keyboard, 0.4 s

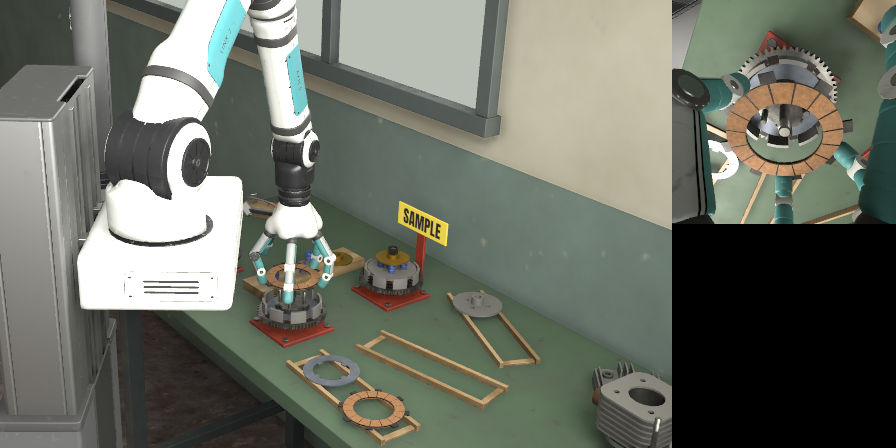R -52 791 1604, 0 100 0, 96 0 27, 99, tips 0 -57 147, 104 -33 136, 33 46 147, -34 46 147, -103 -34 137. Base. Camera 904, 1 39 92, 100 -4 0

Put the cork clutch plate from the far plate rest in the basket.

> a1 f30 x15
